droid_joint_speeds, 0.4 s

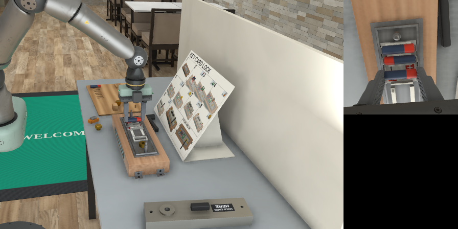R joints 46 34 37 102 -26 53 -87, 530 -158 83, 0 0 -100, 100 0 0, 49. Torso joints 511. Base. Camera 286 -1308 656, 29 86 -43, 96 -29 6

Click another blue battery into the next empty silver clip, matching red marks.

[-0.01, 0.03, -0.02, 0.02, -0.02, -0.05, 0.01, 0.65, 0.000, 0.000, 0.000, 0.000]
